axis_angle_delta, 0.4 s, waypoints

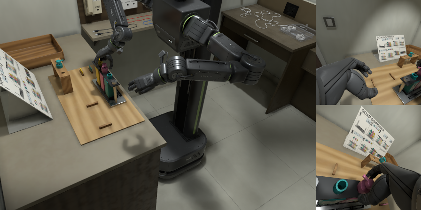R 461 -20 969, 0 -1 -100, 86 -51 0, 44, tips 13 11 105, 20 67 105, 5 68 105, -8 34 52, -18 33 48. L 440 297 1060, 0 -65 -76, -100 -1 0, 36, tips 12 -15 104, 20 -63 106, 5 -63 106, -9 -34 56, -18 -33 50. Base. Camera 818 1045 1698, -41 -63 -66, -86 51 4

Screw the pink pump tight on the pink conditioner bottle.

right position: -0.1 -0.2 0.0; rotation: 0.01 0.01 1.00 50.2; thumb: 0.1 0.0 0.0; index: 0.0 0.0 0.0; middle: 0.0 0.0 0.0; ring: 0.0 0.0 0.3; little: 0.0 0.0 0.1
left position: 0.0 0.0 0.0; thumb: 0.0 0.1 0.1; middle: 0.0 -0.1 0.0; little: 0.0 0.0 0.0
base: 0.0 0.0 0.0
